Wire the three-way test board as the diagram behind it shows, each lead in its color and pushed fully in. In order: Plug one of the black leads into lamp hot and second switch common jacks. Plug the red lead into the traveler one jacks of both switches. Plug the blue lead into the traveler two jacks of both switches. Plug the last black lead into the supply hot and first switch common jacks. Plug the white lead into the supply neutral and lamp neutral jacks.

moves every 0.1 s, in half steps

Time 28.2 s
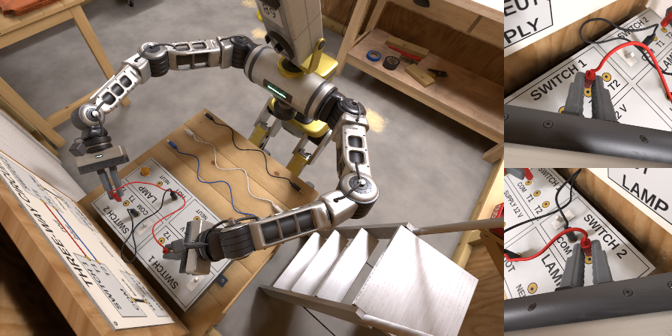C560 R416663321527562426406500466011e428635428 L455663285421562503503500600011e565632311

R511516504 L502512513
L501512511
R500506500 L501512506
R500512500 L499514503
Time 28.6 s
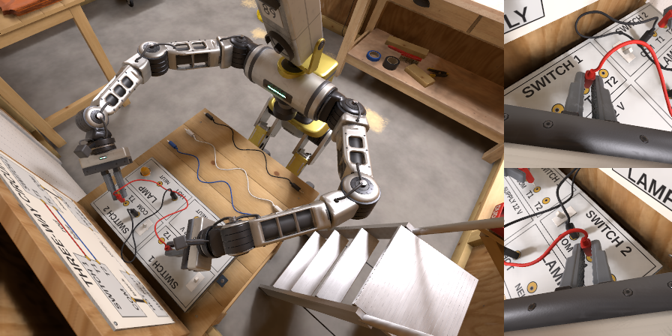C560 R417665321527562426406500466011e428636429 L455665287421562502503500600011e566633310

R502516499 L500514500
R500514500 L500514500
R500514500 L500514500
R500518500 L500518500
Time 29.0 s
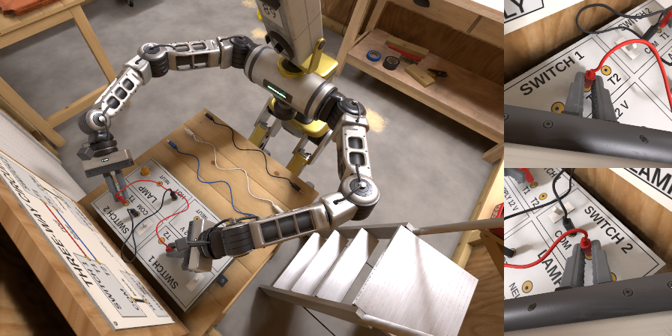C560 R417668321527562426406500466011e427637429 L455668287421562502503500600011e566634310

R502512499 L499512503
hold
hold
hold
R502514499 L498512501
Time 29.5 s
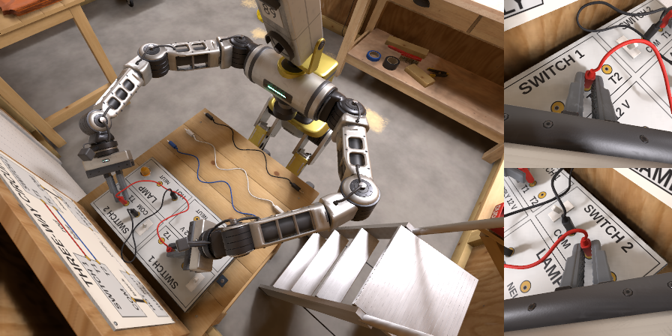C560 R417669321527562426406499466011e427638430 L455669287421561502503500600011e567635310

R502522499 L498522501
R501528497 L498528501
R501536497 L498534501
R501540497 L498536501
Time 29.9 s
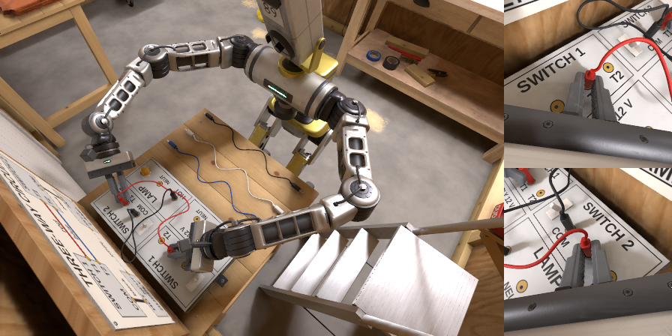C560 R417671321527560424406499466011e427639430 L455671287420560502502501600011e567636310

R501544497 L498544501
R501546497 L498546501
hold
R501534497 L498534501
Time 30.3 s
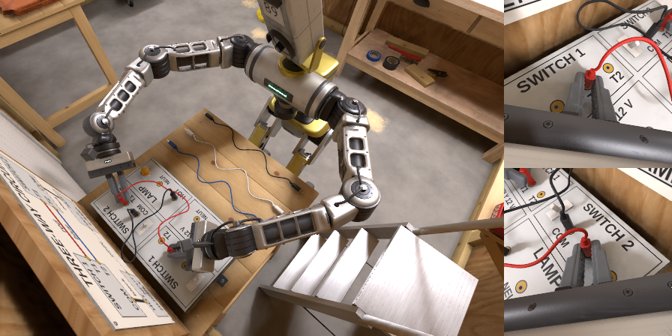C560 R417671321527559423406499466011e427640430 L455671287419558501502501600011e567637310

R501522497 L498522501
R502510499 L498510501
R502500499 L499500503
R502498499 L499498503
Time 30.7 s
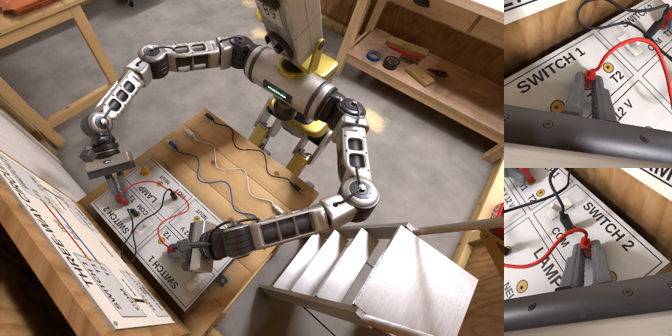C560 R417671321527561426406500466011e427639430 L455671287421561502503500600011e567636310

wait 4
R502496499
hold
hold
R502496499499500498513 L501498502500500500513
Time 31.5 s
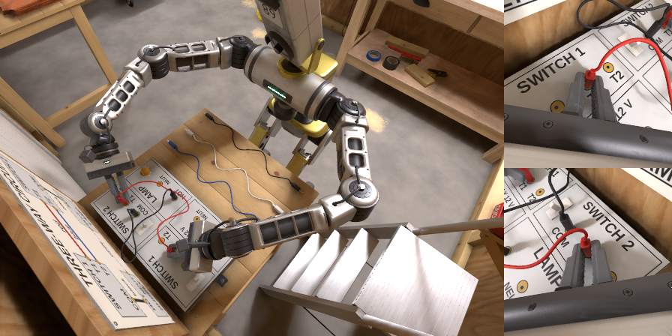C560 R417671321527562426406500466011e427638429 L455671287421562502503500600011e567635310

hold
hold
L499500498
R498500505 L504496498
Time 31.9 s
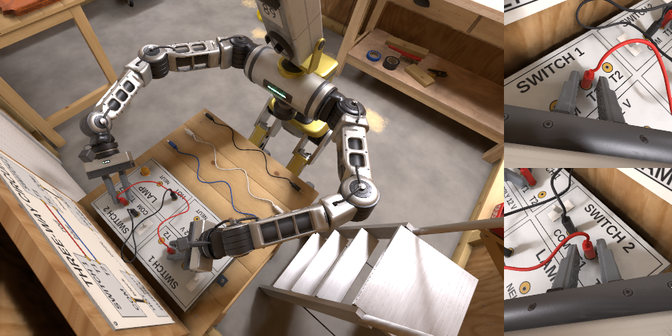C560 R417670321527561426406500466024e427638429 L455670287421562502503500600024e567635310

R496490513501500502500 L513488500
R492474529504500504500 L530472501500502496500
R491456545510498506500 L547454505496506488500
R496448554517494512500 L558446509492508479500e529450508
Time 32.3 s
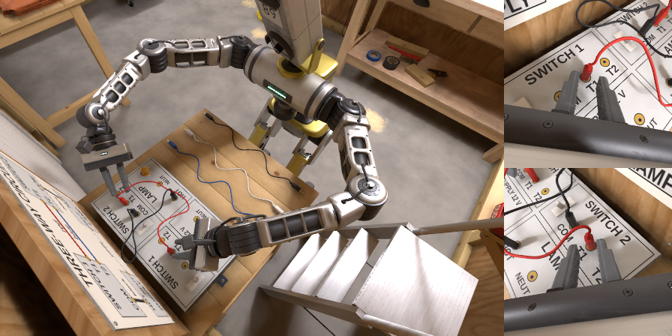C560 R416664327526565428406499465024e426634434 L461665288424565503505501600024e571632310

R506454555524492517500 L558454513488510472500e517446512
R515466551530492519500 L553466516486512469500e506452512
R516474546530492519500 L547476517487514466500
R519482542530492519500 L543480519487514466500
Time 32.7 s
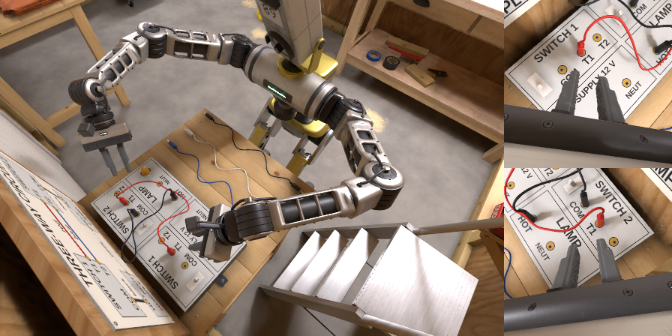C560 R418656338520580444409494459024e428624437 L473656291440580502514508599024e574621313

R519486542530492519500 L543484519487512466500
R521488541531492520500 L543488519485512467500
R522488538531490520500e522458491 L540490518485512467500
R522492538530490519500 L540492518487512466500
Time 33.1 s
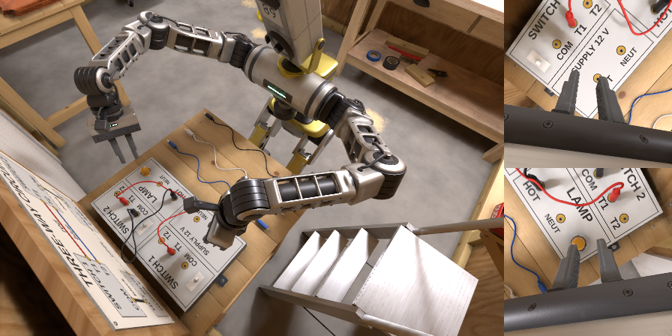C560 R423653346510593464413491452024e432615436 L482653295461592498526513596024e572614316

R520494539530492519500 L540492518487512466500
R520496539530492519500 L539494519487512466500
R521494537528492520500 L540496518486512469500
R521496537530492519500 L540498518486514469500
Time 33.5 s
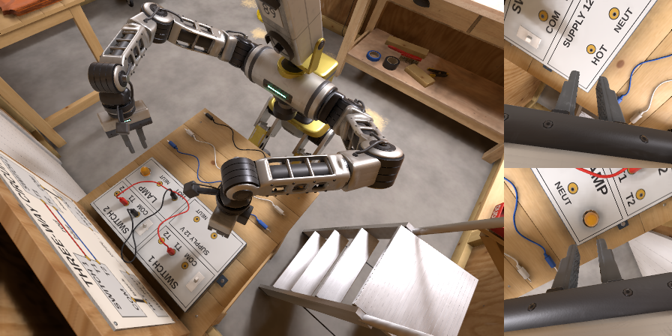C560 R427652355498599485417490445024e436609434 L491652299484598490538515591024e569609319

R522498538530492519500 L540498518487514466500
R522502538530492519500 L538502517487512466500
R521504537531492520500 L538502517487512466500e487478518
R523506536531492520500 L539506519487512466500
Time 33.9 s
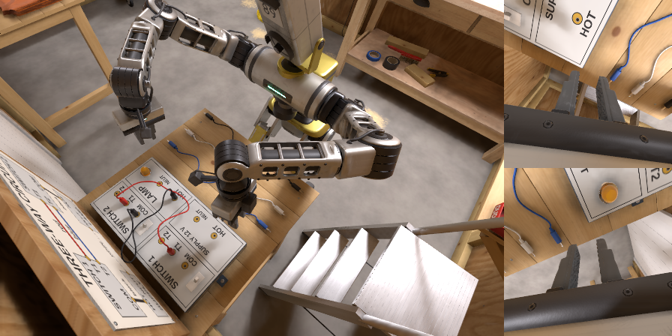C560 R432652363484598507422491438024e440604431 L499652302508598481550513586024e566605322

R523510536530492519500 L539508519486512469500
R521514537530492519500e522482486 L538514517486512469500
R521520537530492519500 L538520517487512466500
R523530536530492519500 L536530518487512466500
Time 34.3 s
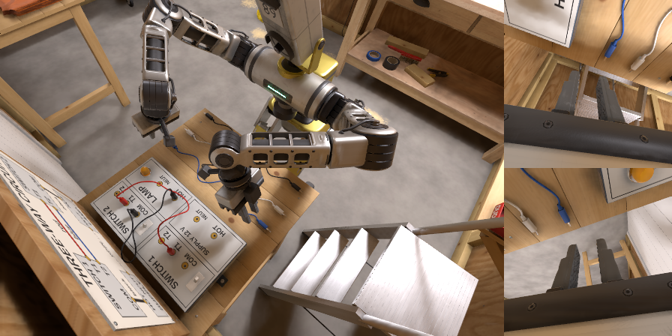C560 R436655371469591526427495431024e444601428 L507655306528591470560508580024e564602324

R523544536530492519500 L536542518487512466500
R522558529524492517500 L531556513488510472500
R515570521518494513500 L523572511492508479500
R508566512513498507500 L515568508495506487500
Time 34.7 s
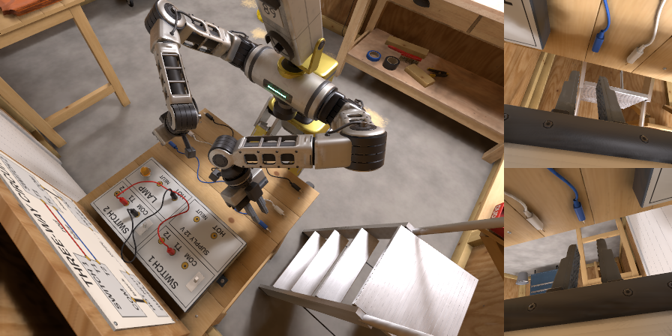C560 R441667377456580540432499427024e446603422 L514667309543581460567501574024e560604324

R504548504 L508548503e485512497
R501524502 L503526501499500498500
R500510500
R500502500 L498502501
